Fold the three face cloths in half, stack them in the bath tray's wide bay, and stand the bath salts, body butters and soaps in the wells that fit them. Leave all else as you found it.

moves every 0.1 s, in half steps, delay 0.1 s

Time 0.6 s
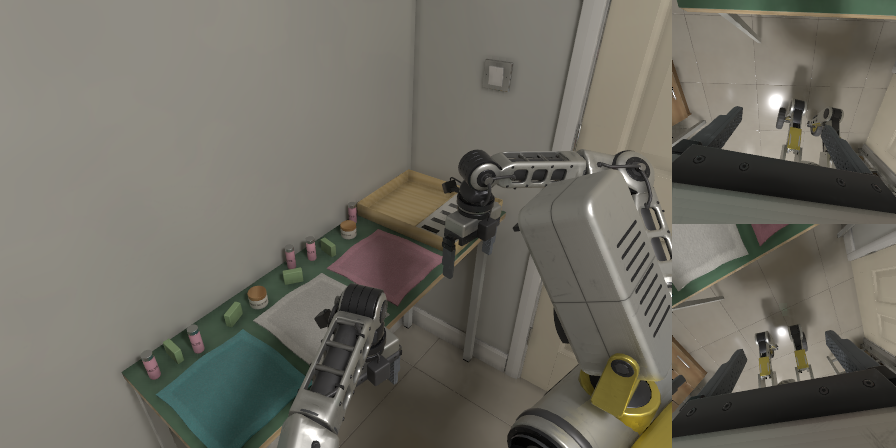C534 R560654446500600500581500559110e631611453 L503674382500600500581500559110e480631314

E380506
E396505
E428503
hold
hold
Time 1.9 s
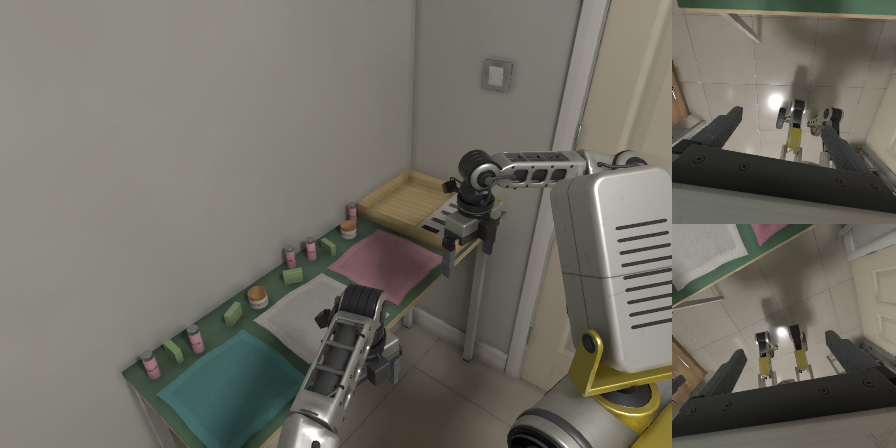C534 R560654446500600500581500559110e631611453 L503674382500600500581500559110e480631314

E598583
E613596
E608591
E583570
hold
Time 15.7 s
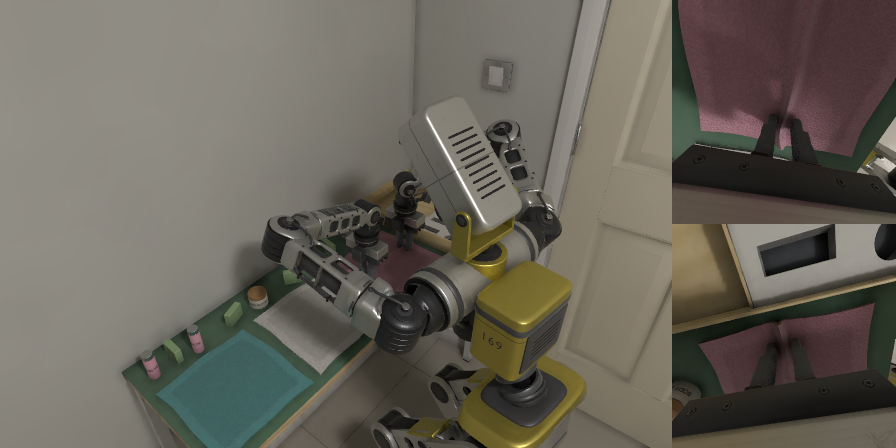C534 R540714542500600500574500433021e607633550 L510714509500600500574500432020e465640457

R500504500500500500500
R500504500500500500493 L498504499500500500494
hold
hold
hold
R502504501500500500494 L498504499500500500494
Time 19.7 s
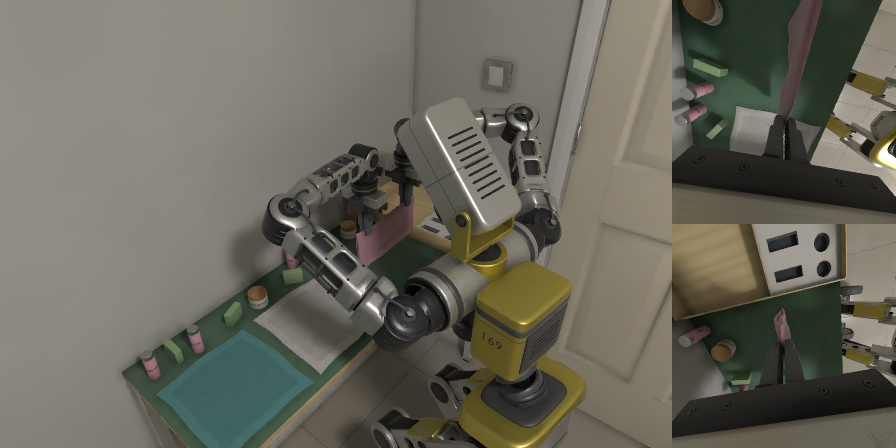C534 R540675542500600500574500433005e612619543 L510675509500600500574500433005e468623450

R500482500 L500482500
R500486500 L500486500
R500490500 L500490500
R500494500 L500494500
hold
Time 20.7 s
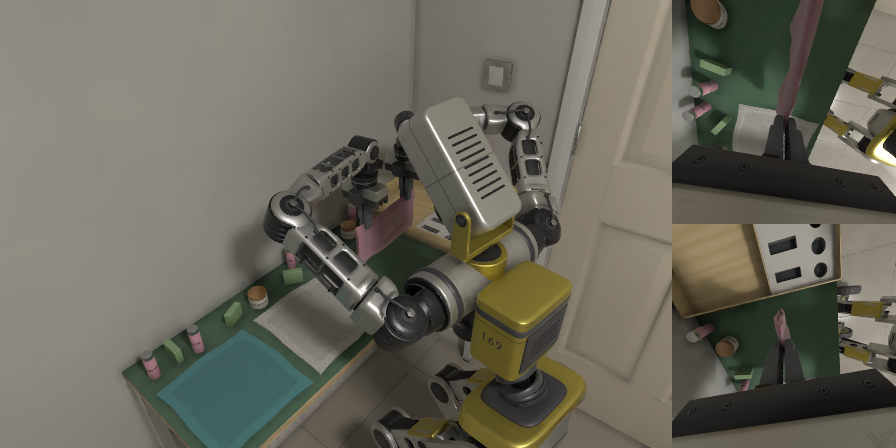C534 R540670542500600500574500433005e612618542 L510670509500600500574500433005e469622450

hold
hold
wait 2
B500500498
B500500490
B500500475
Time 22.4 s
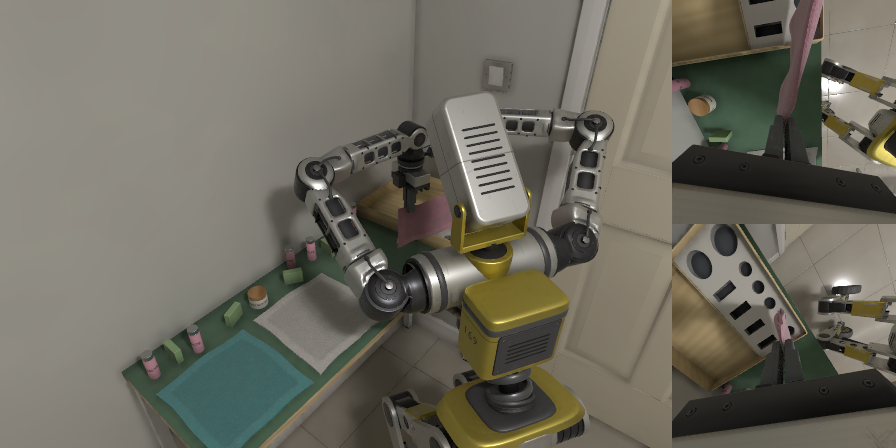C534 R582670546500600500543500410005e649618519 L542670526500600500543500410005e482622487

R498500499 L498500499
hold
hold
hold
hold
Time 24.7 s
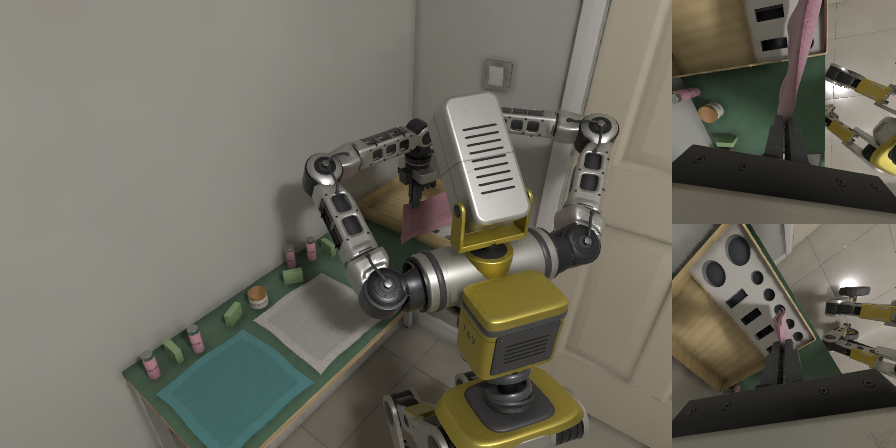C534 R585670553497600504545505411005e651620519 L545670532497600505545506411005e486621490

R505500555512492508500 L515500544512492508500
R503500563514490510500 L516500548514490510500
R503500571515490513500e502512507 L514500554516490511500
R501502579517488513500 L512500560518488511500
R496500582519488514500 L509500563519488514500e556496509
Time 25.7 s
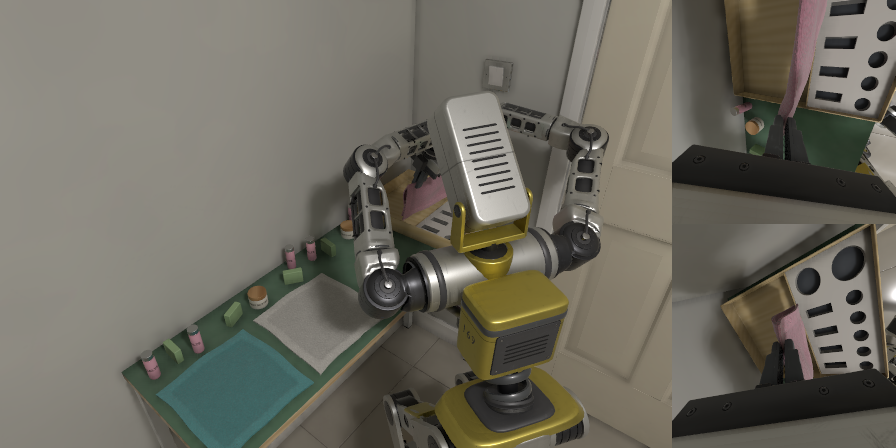C534 R583671591473592529557540428005e650629525 L550670561473592530557540428005e512621497

R471500567520486516500 L482500557523486515500
R469500560521486514500 L478502550521486514500
R466504553521488514500 L474504542519488514500
R466510547517492513500 L473508538517492513500
R468516541515498515500 L471516536515496515500
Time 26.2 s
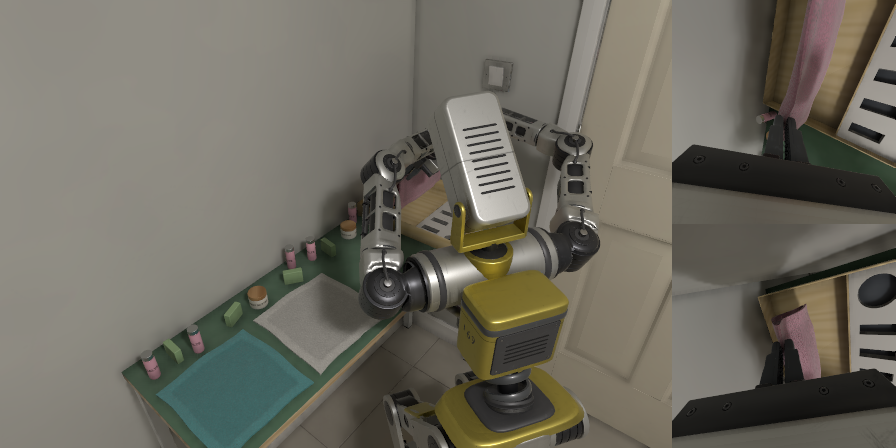C534 R576671609456580541558560445005e644636530 L545671576456580541558560445005e521626499

R469524535513500514500 L472526534513500514500
R475530530511500511500 L474530532511502511500
R476530526510500509500 L476530526508500508500
R479526521508500508500 L478526521508500508500
R485522517506500508500 L482522518506500508500e495524509
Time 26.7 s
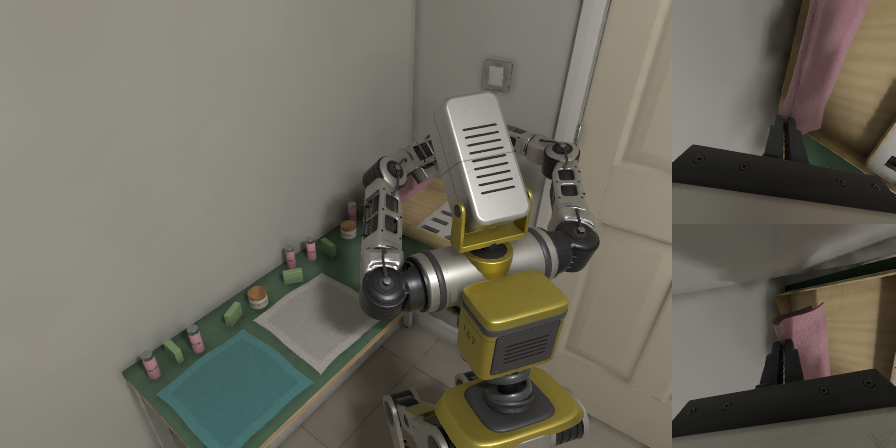C534 R568678618447570549552572453004e640644533 L538677585447570549551572453005e522632502

R487518515505500505500 L485518515505500505500e493526510
R489516511505500504500 L486514513505500504500e493518509
R489512509505502504500 L489512509505500504500e496514507
L495506505
R499502502499500502500
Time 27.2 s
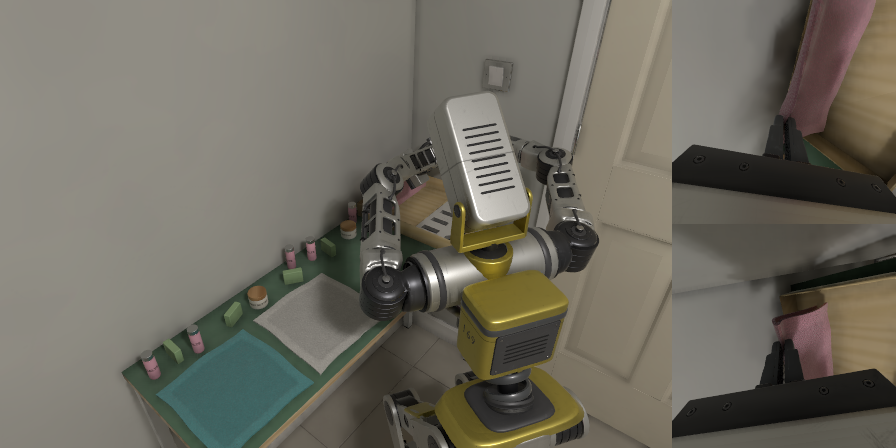C534 R564683622444565552548576456004e637648535 L534682589444564552548577457005e520637504

L500500500499500502500
hold
hold
R500500500
hold
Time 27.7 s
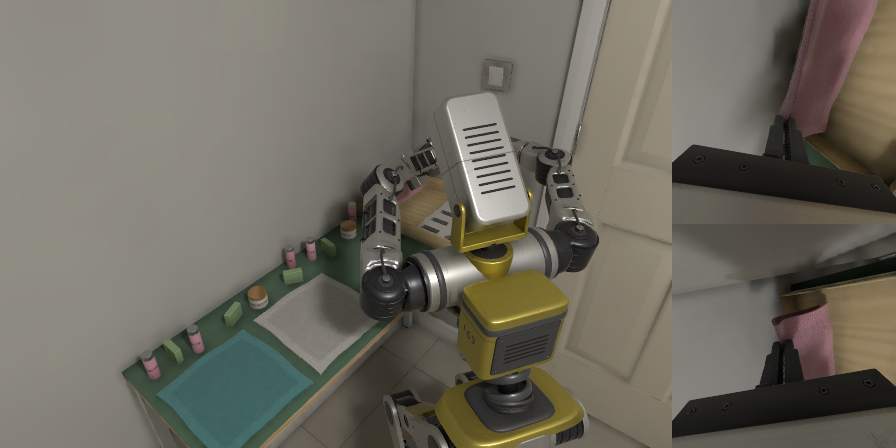C534 R564683622444564552547576456004e637648535 L533683589444564552547577457005e521638504

hold
hold
hold
hold
hold
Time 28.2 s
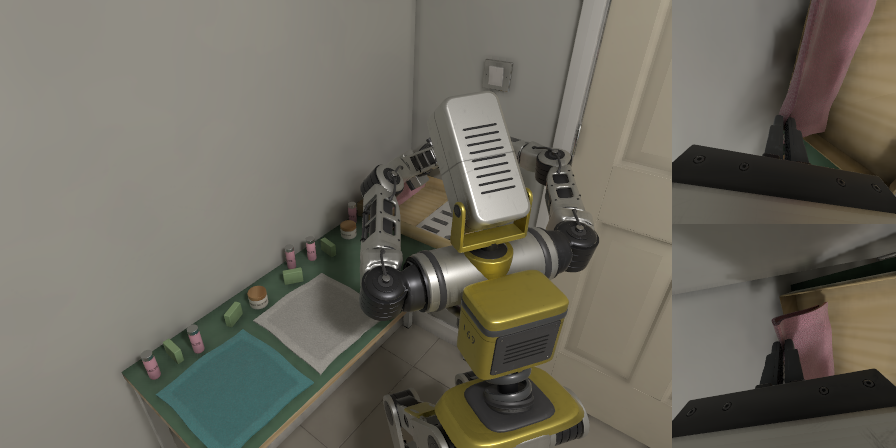C534 R564683622444565552547576456004e637648535 L533683589444564552547577457005e521638504

hold
hold
hold
hold
hold
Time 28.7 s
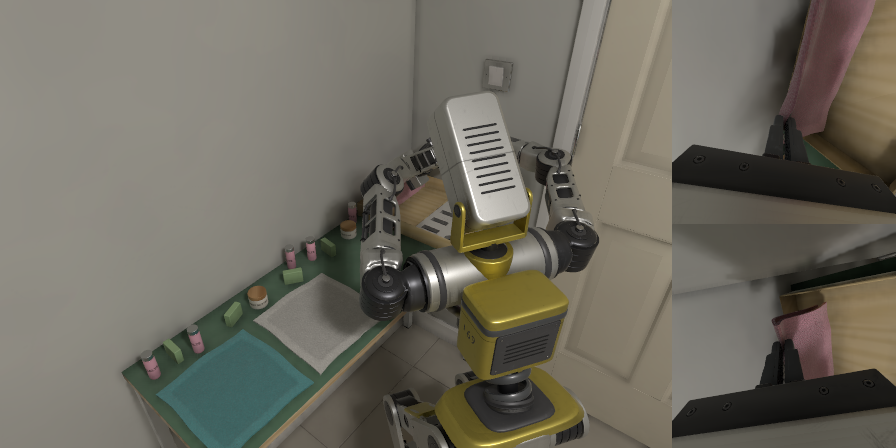C534 R564683622444565552547576456004e637648535 L533683589444564552547577457005e521638504

R499500502 L498500499
R494500507 L492500506
R486500513 L486500513
R483502516 L484502514
R485502515 L485502515
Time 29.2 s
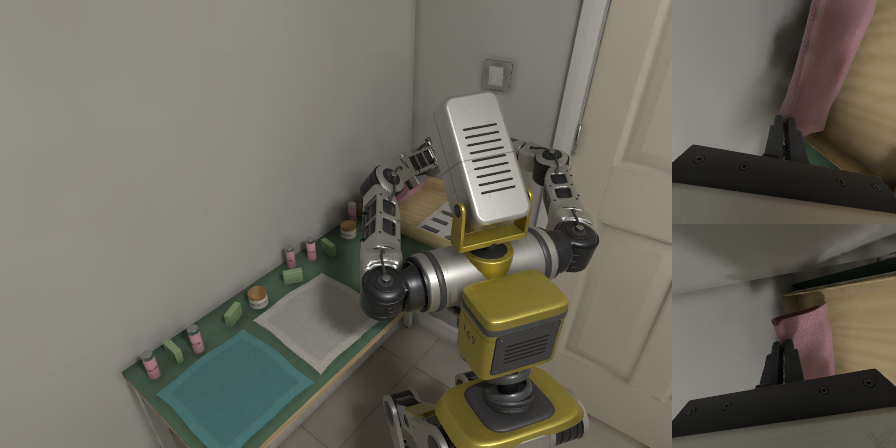C534 R563683623444565552547576456004e635649536 L532683590444564552547577457005e520638504

R488502513 L485502515
R488504513 L489504511
R489504511 L489504509
R491504510 L491504510
R494506507 L494506507
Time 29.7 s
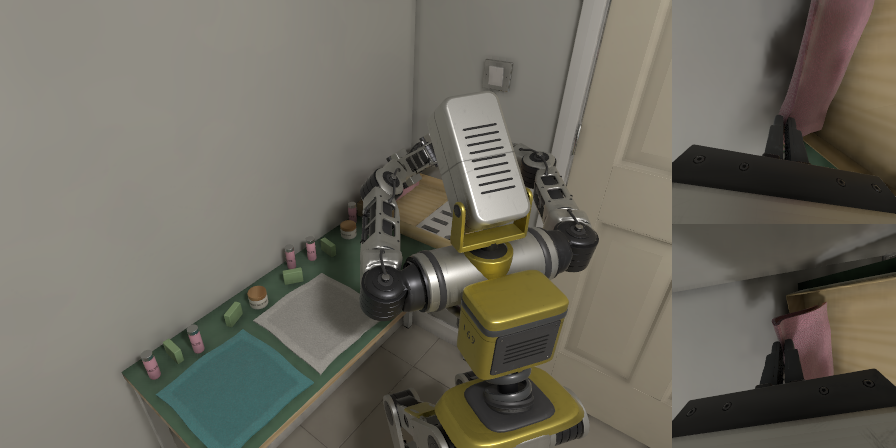C534 R559684627444565552547576456004e627651537 L528684594444564552547577457005e520641505

R498510501 L499510502
R505514495499500498500 L505514495499498498500
R513518489 L511516489497500495500
R519518485497500497500 L517516484497500495500
R522516481495500495500 L520516481497500497500
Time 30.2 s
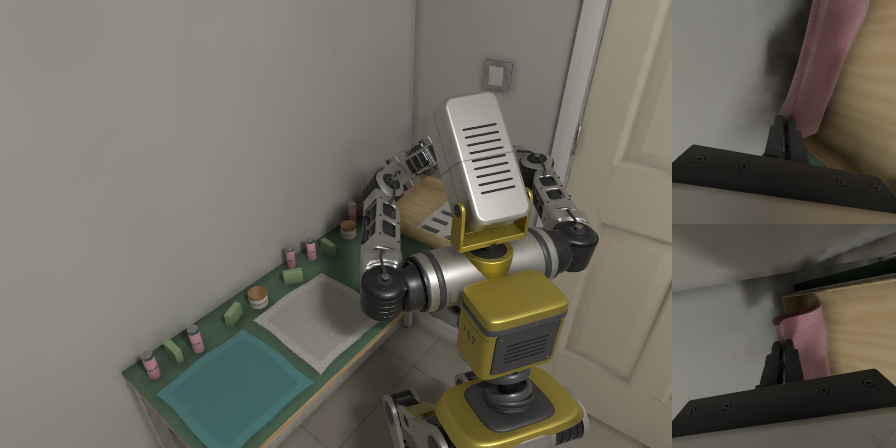C534 R559687626445566551548575455004e628652537 L529687593445566551549576456005e520642505

R522512479495500495500e528488495 L525514478495500496500
R525510478495500495500e531482492 L525512478495500495500
R525510476495500495500 L525510478495500495500
R525510476495500496500 L523510477495500495500
R525514478495500496500 L523514477495500495500
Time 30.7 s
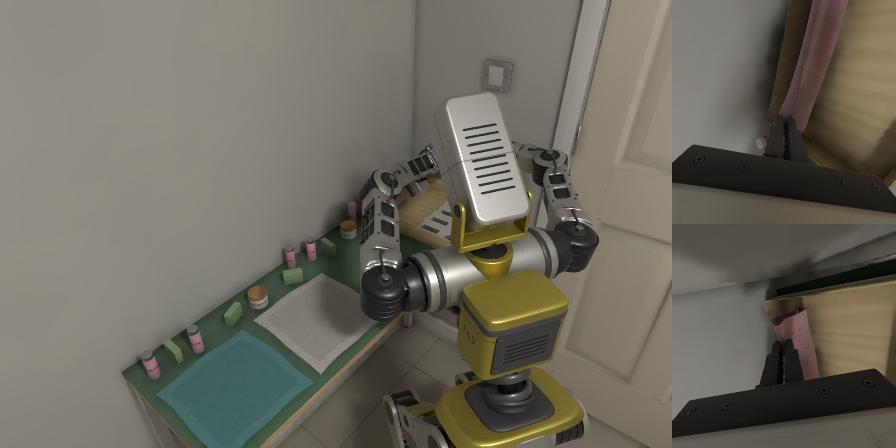C534 R566691621448570548552571452004e636649535 L535690588448570549552572453005e520642505

R522516479495500495500 L522516479495500496500
R520520481495500495500 L522520479495498496500
R519522483495500495500 L522524481495500495500e504500499
R519524485495500495500 L518524482495500495500
R517524484495500495500 L515522485495500495500
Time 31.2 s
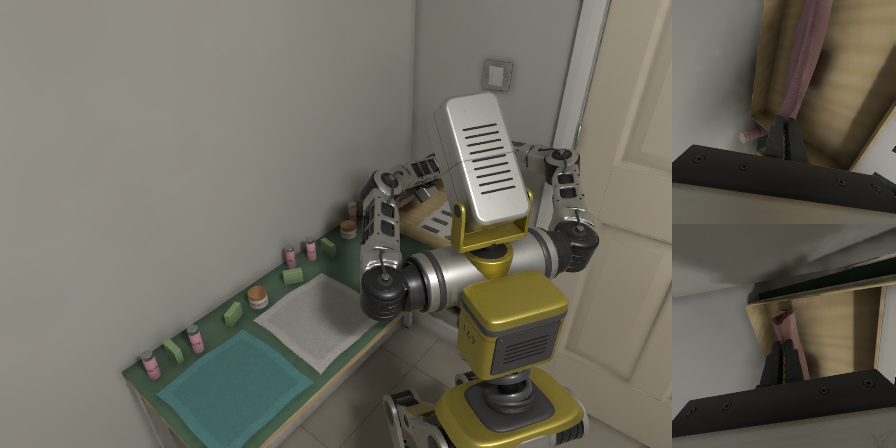C534 R572695615451574545554567449004e643648533 L541695582451574546555567450005e520642505

R514524487495500495500 L514524487495500495500
R511522489495500495500 L513524489495500495500
R509522490 L511522491495500495500
R508522492497500497500 L508522492495500496500
R508522494495500496500 L506520493495500496500
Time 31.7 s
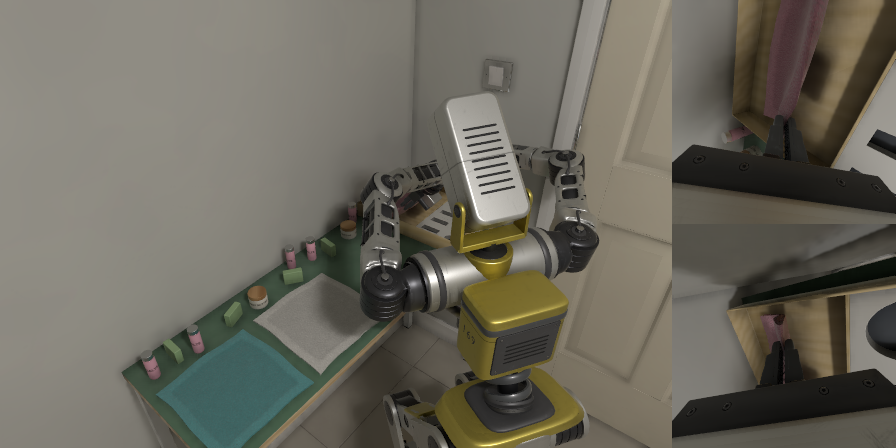C534 R575702612454578543557563447004e646649533 L545702579454578543558562447005e520644505

R508520494495500495500 L506518493497500497500
R506516493 L505518495497500497500
R504514495499500498500 L505518495497500497500
R505516497497500497500 L505516495
R503514497 L503512497499500498500
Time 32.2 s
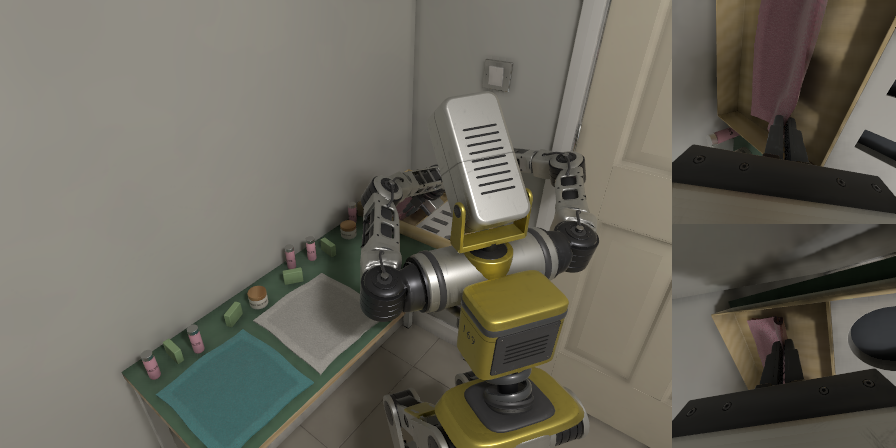C534 R577706610456580541559560445004e646650533 L546706577456580540559559446005e520647506

R503512497499500498500 L502512499499500498500
R502512499499500498500 L501512498497500497500
L501508498499500498500
R500504500498500499500
hold
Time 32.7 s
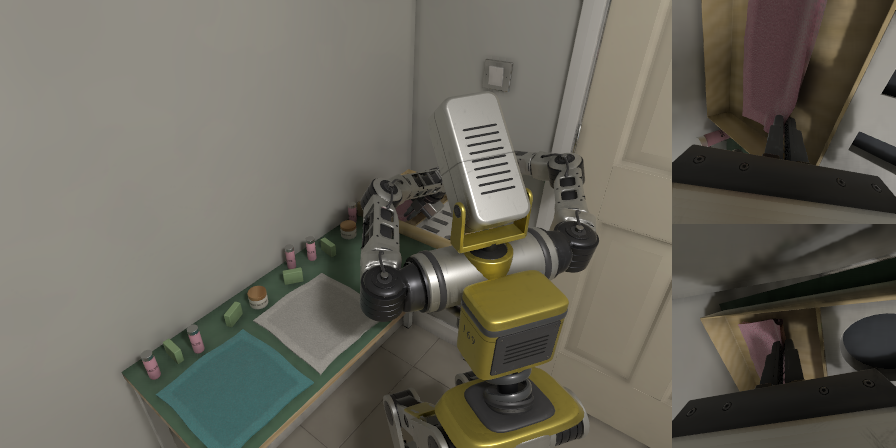C534 R578710610458582539560557444004e646651533 L547709577458582539560558445005e520648506

R500500500 L500500500
R500500500500500500510 L500500500500500500510
R501500498500500500505 L502500499500500500505
R503500497500500500506 L505500497500500500506
R505498495 L505500495
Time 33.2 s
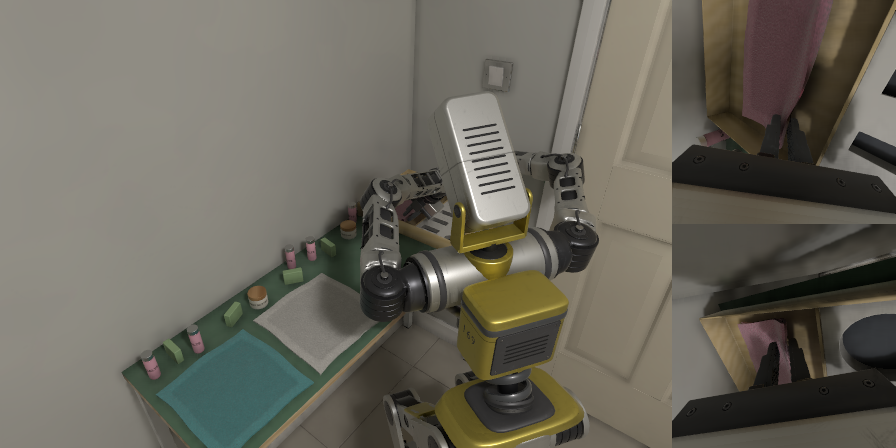C534 R578710609458582539560557444014e646652533 L547709577458582539560558445009e520648506

R507498496500500500509 L506500493500500500516
R508500494 L506500493
R508498492 L508498492
R509492490 L511492491
R509486490 L511486491
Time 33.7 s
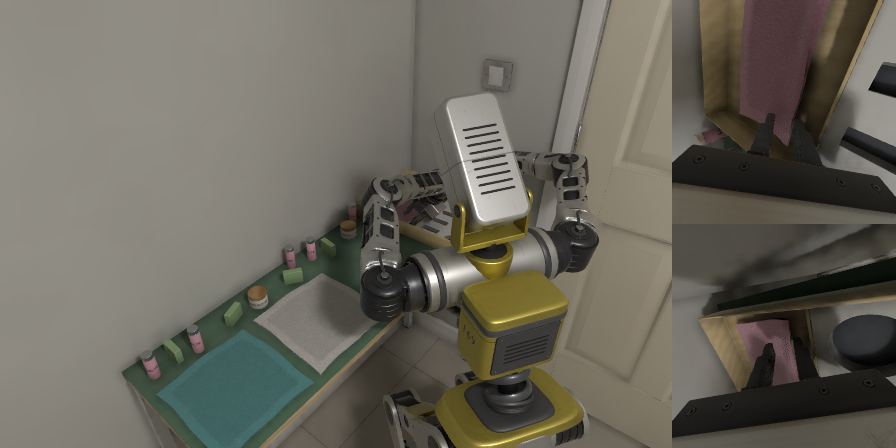C534 R580710608458582539560557444026e648651532 L549709575458582539560558445026e520648506

R513480491 L511480491
R514478487500500500503 L511476489500500500503e504478495
R515474485500500500503 L515472485498500499500
R517470484499500498500 L517470484
R518466482493500494500 L518468482495500495500
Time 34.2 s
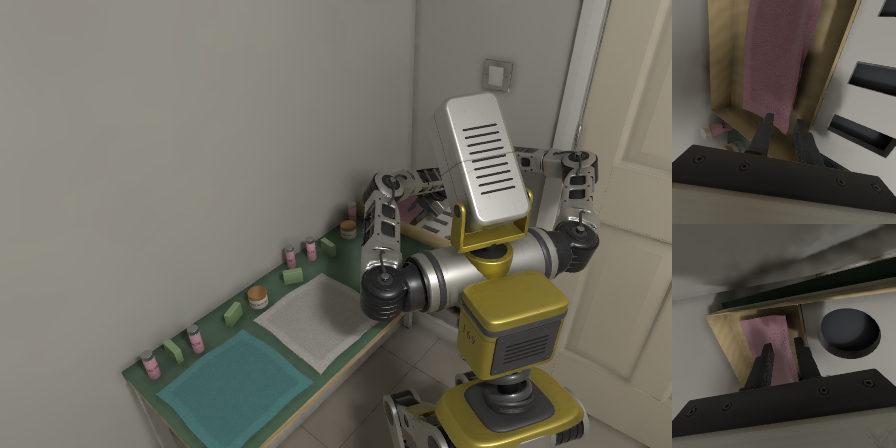C534 R583704605458582539560557444029e653648530 L552704572458582539560557445029e521643505

R519464478490500491505 L519464478491500489505
R515462475491500489500 L517462476489500489500
R515462475491500489500 L515464475491500489503
R515464477491500489500e498470493 L513464477490500491500
R510468480490500491504 L510468480490500491500
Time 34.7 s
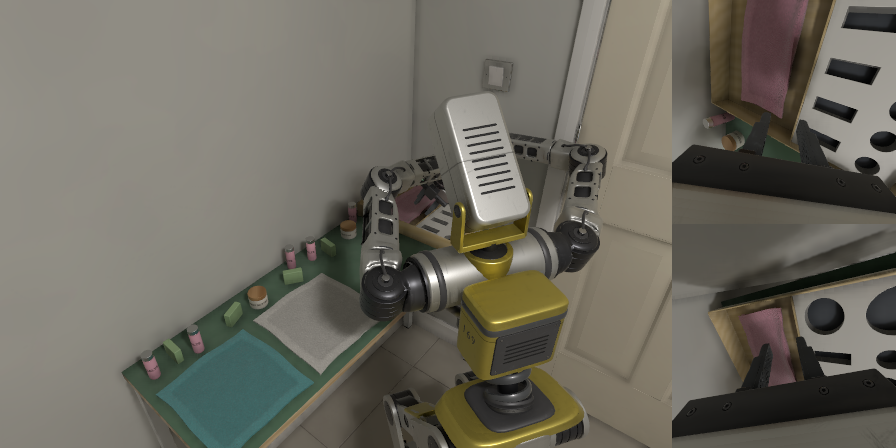C534 R588694599465588533564548440034e655642527 L557694566465588533565548441037e520638504

R507472481492500492500 L509472482492500492500
R507474483494500492500 L507474483494500492503
R504478485493498494500 L506478485495500495500
R503482488495500496500 L503484488495500496500
R502490494497500497500 L502490492497500497500
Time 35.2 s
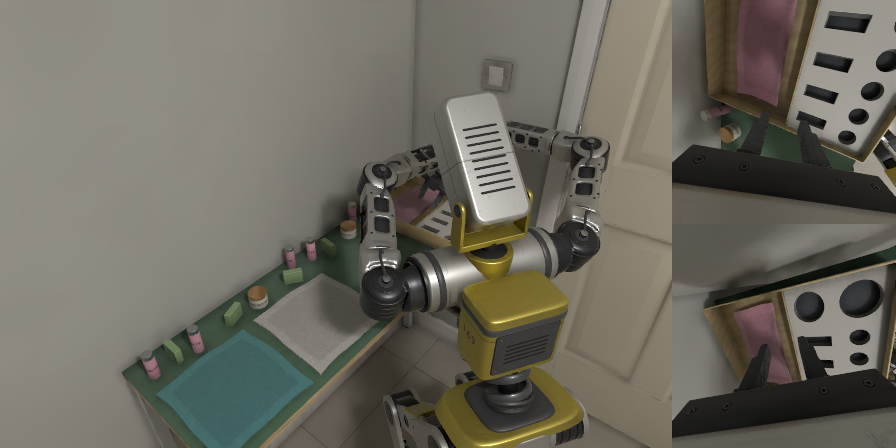C534 R590687594471592526568539438038e654637526 L559686561471592527568539438040e517635503

hold
R500500500
hold
hold
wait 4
R493500490498504499500 L491502495498504499500
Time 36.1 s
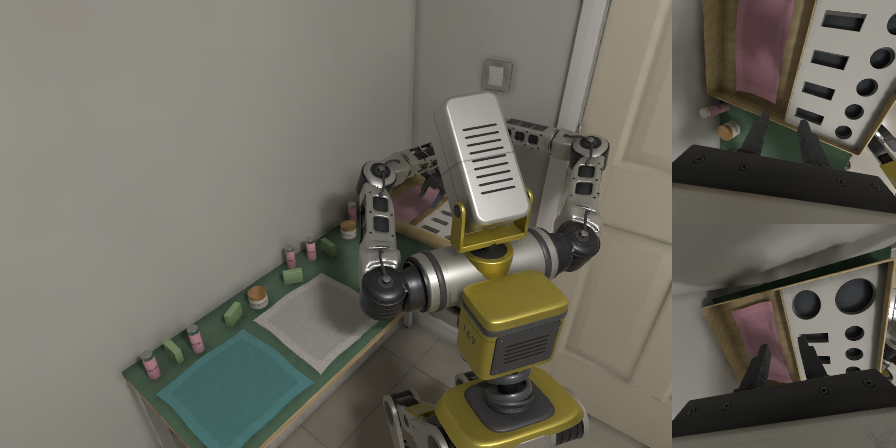C534 R590686593473593525568537437038e654636526 L560685560473593526568538437040e517634503

R486502477496508499503 L480502488496506499500e470490496
R481502470497510497500 L473502484497508497500
R480502467495512496500 L470502481495512496500
R474502459493514496500 L465502478492514498500
R468502451493516496500 L460504474492516498503
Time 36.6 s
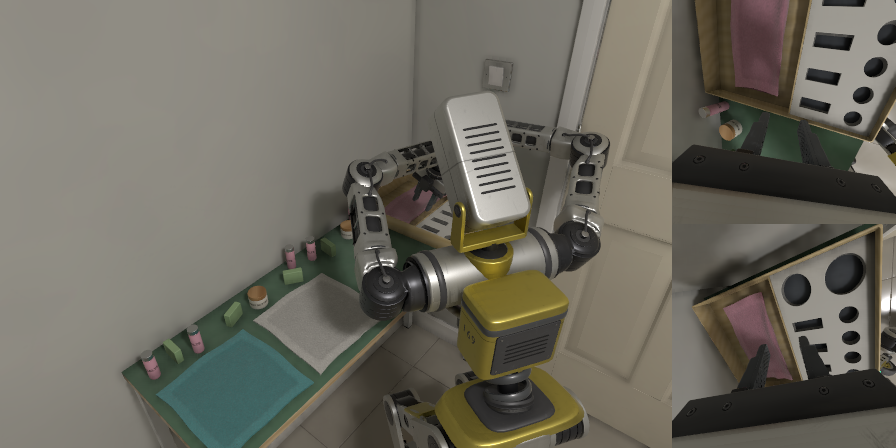C534 R586686586477594524563533430041e653634526 L554686556476594525564534431040e509633502

R464502442491518495500 L452504470491520495500
R460504435488520497503 L445504466489522495503
R454504427489524495500e471470498 L438504462487524494500e422500474
R451504422489526495503e461466499 L435504457487526494500
R449506417487528494500 L431504456487526494500
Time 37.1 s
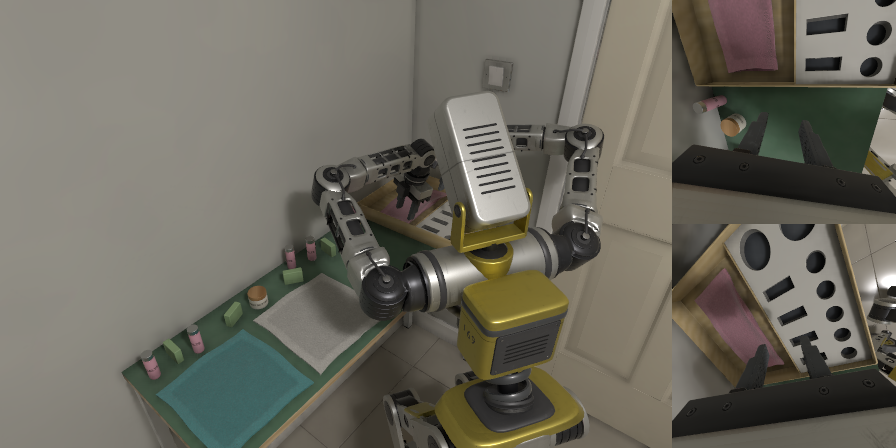C534 R575687569485597519550524417045e648628525 L539687547485597520549524416044e490633498

R449506417485528494500 L429506455485526494503
R449504417485528494500 L430506455485528494500
R448504419487526494503 L431504456487526494500
R453504424489526495500 L437504457489524495500
R457504430489524495500e450478494 L442504463488522497500e450510457
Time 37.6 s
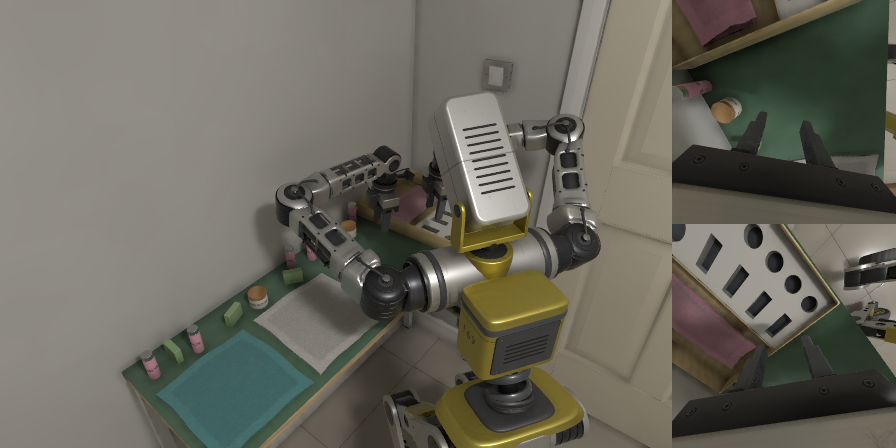C534 R561688547494599510528511405048e635621526 L521688535495599511528512405047e468637486

R462502437488520497500 L449504467488520497500e461508462
R467502447490518497500 L456502471490518497503e466510466
R473502457492514498500 L463502475493514496500e475510472
R475502462494512498500 L468502481494512498500
R480502469494510498500 L473502484494510498500
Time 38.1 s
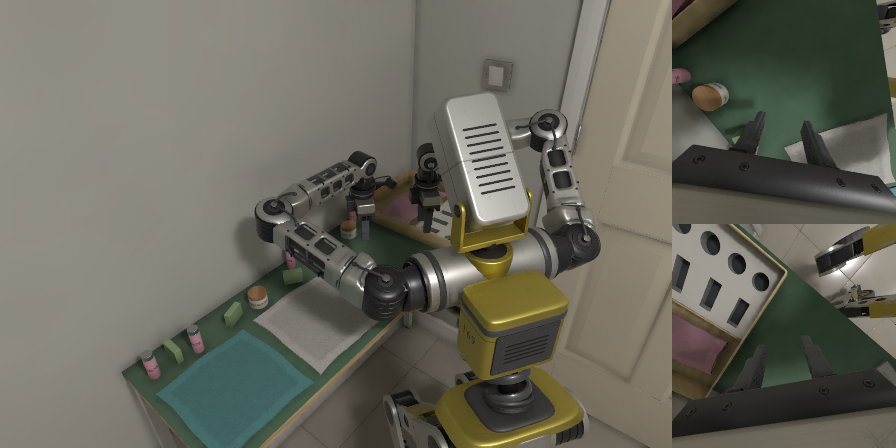C534 R552689532499600502511502401048e623617525 L508689527499600503512503401050e458640476

R484500475494508498500 L479502486496508499500
R492500485 L488502490498504499500
R497500495500502500500 L495500496
hold
L500500500500500500500
B500500501
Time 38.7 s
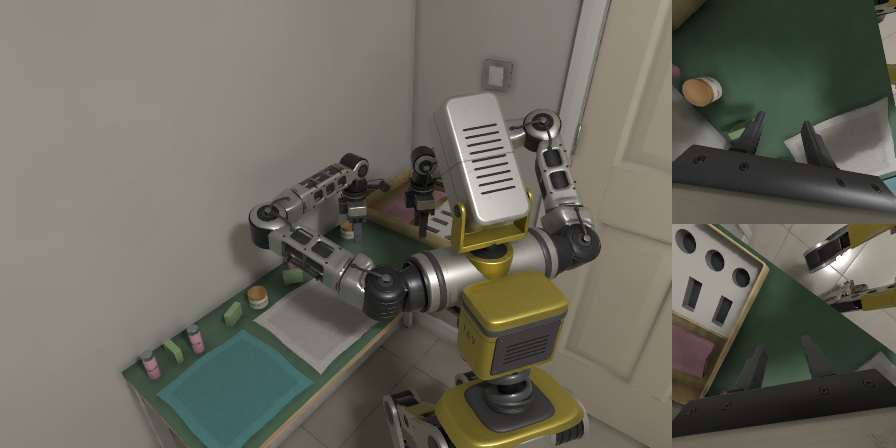C534 R549689527500600500506500400048e619617524 L504689525500600501507501400050e454641473

B500500506
B500500517
B500500529
R498500499 L498500499 B500500541
B500500551
